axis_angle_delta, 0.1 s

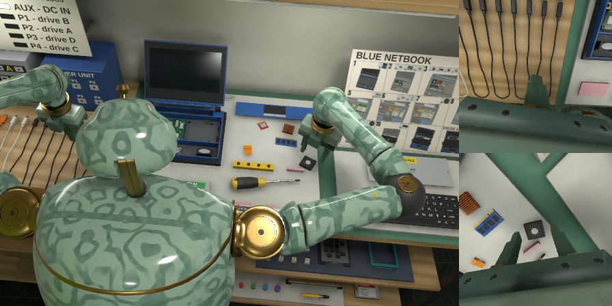R 470 -405 898, 1 0 -100, -49 -87 -1, 54. L 405 269 968, 6 -1 -100, -17 -99 0, 0. Base. Camera -261 -186 1842, 60 2 -80, 8 -100 3

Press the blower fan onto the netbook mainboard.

right position: 0.0 0.0 0.0; rotation: -0.91 -0.32 0.25 0.2
left position: 0.0 0.0 0.0
base: 0.0 0.0 0.0
